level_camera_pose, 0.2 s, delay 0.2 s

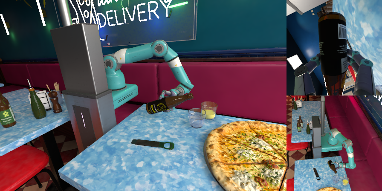R 77 288 654, -67 14 -73, 35 93 -14, 52, tips 0 -35 122, 10 32 123, -10 31 123. Camera 381, -3 34 94, 100 8 0
R519572413433514427535593486052t500500500i500500500m500500500

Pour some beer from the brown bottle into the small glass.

R519573413431508428520598492037t500538486i500469491m500469490
